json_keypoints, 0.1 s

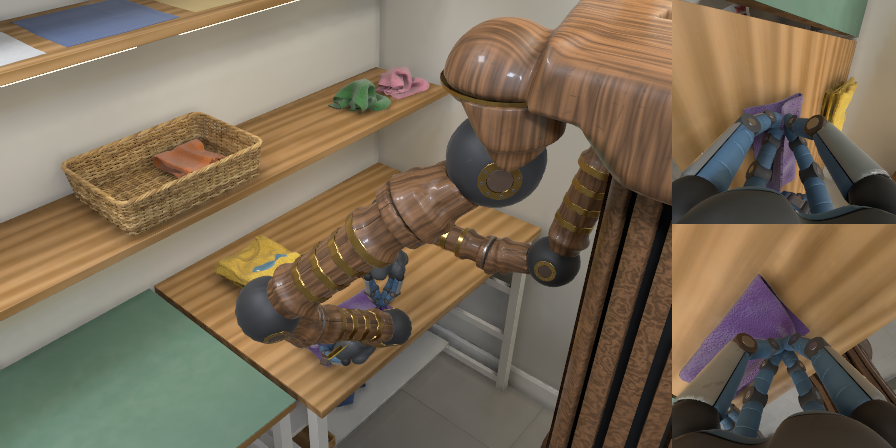R 579 -119 58, 4 1 -100, -100 3 -4, 0, tips 0 -11 176, 11 -3 180, -3 9 179, -10 -3 180. L 576 98 53, 76 0 -65, 46 71 54, 0, tips 0 9 180, 12 -2 180, 2 -10 183, -11 1 181. Base. Camera -294 917 1196, 59 -59 -55, -72 -69 -3
{"right": {"points": [574.4, -120.2, 177.8, 589.1, -119.6, 58.3, 569.1, -119.0, 57.5], "thumb": [0.0, -10.8, 176.3], "index": [10.8, -2.8, 180.1], "middle": [-2.7, 8.7, 179.5], "ring": [-10.0, -2.9, 180.4]}, "left": {"points": [484.4, 98.6, 130.5, 580.4, 105.3, 58.1, 571.1, 91.2, 47.3], "thumb": [0.0, 8.9, 180.0], "index": [12.3, -1.7, 180.2], "middle": [2.1, -9.9, 183.0], "ring": [-10.5, 0.9, 181.3]}, "base": [0.0, 0.0, 0.000]}

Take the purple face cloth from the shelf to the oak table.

{"right": {"points": [574.1, -119.6, 176.1, 587.9, -119.9, 56.5, 567.9, -119.1, 55.8], "thumb": [0.0, 15.6, 156.6], "index": [-35.6, -0.1, 140.1], "middle": [0.2, -36.6, 140.2], "ring": [35.8, 0.1, 139.5]}, "left": {"points": [482.3, 100.4, 128.4, 578.5, 107.3, 56.3, 569.3, 93.1, 45.5], "thumb": [0.0, -25.7, 153.7], "index": [-34.5, 0.2, 139.8], "middle": [-0.5, 42.1, 139.1], "ring": [37.5, -0.2, 138.3]}}
